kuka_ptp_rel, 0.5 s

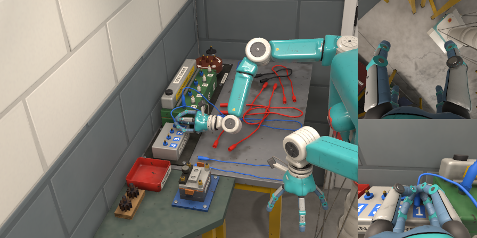R joints 91 32 -123 84 4 -81 -88, 676 -232 897, 96 -26 -2, -21 -70 -68, 5, tips 0 -4 118, 6 0 121, 0 15 123, -12 0 123. L joints 118 97 -108 132 -71 79 -39, 325 347 984, 0 -1 -100, -1 -100 1, 126, tips 0 73 123, 73 0 123, 0 -73 123, -73 0 123. Torso joints 386. Base. Camera 528 1243 1881, 8 -83 -55, -100 -4 -9

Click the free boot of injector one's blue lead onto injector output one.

R: PTP_REL {A1 2.10, A2 1.77, A3 0.76, A4 2.80, A5 1.46, A6 0.06, A7 -1.33}
R: GRIP(0.0)
R: SET_thumb({thumb_x 0.0, thumb_y -9.3, thumb_z 6.9})
R: SET_index({index_x 11.4, index_y 0.0, index_z 12.2})
R: SET_middle({middle_x 0.0, middle_y 11.1, middle_z 11.1})
R: SET_ring({ring_x -11.5, ring_y 0.0, ring_z 11.9})
L: PTP_REL {A1 0.08, A2 0.49, A3 0.00, A4 0.48, A5 -0.13, A6 0.03, A7 0.07}
